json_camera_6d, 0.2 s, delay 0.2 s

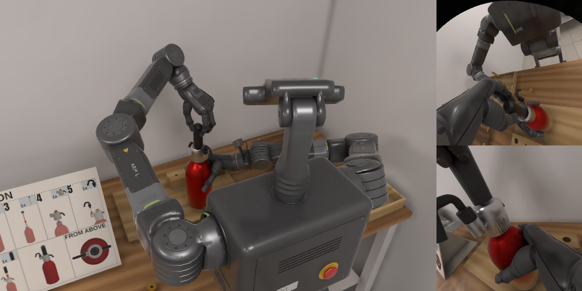R -68 108 1301, -71 71 -3, -55 -52 65, 90, tips 14 -2 125, 20 106 122, 4 98 127, -13 100 123, -28 99 105. L -60 -48 1191, -1 79 61, -87 -31 39, 21, tips 15 -27 124, 24 -64 125, 6 -63 125, -10 -42 56, -22 -42 51. Base. Camera 1002, 1 -79 -61
{"right": {"position": [-0.068, 0.108, 1.301], "rotation": [-0.446, -0.477, -0.757, -0.550, -0.521, 0.652], "gripper": 0.090, "thumb": [0.014, -0.002, 0.125], "index": [0.020, 0.106, 0.122], "middle": [0.004, 0.098, 0.127], "ring": [-0.013, 0.100, 0.123], "little": [-0.028, 0.099, 0.105]}, "left": {"position": [-0.060, -0.048, 1.191], "rotation": [-0.501, 0.526, -0.688, -0.865, -0.315, 0.390], "gripper": 0.021, "thumb": [0.015, -0.027, 0.124], "index": [0.024, -0.064, 0.125], "middle": [0.006, -0.063, 0.125], "ring": [-0.010, -0.042, 0.056], "little": [-0.022, -0.042, 0.051]}, "base": [0.000, 0.000, 0.000]}

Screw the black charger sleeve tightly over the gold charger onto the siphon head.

{"right": {"position": [-0.069, 0.109, 1.301], "rotation": [-0.456, -0.479, -0.750, -0.551, -0.510, 0.661], "gripper": 0.074, "thumb": [0.015, 0.025, 0.128], "index": [0.020, 0.100, 0.124], "middle": [0.004, 0.080, 0.126], "ring": [-0.013, 0.092, 0.124], "little": [-0.028, 0.099, 0.105]}, "left": {"position": [-0.062, -0.048, 1.190], "rotation": [-0.509, 0.522, -0.684, -0.860, -0.328, 0.390], "gripper": 0.006, "thumb": [0.016, -0.046, 0.118], "index": [0.023, -0.055, 0.122], "middle": [0.006, -0.056, 0.122], "ring": [-0.010, -0.043, 0.056], "little": [-0.022, -0.042, 0.051]}, "base": [0.000, 0.000, 0.000]}
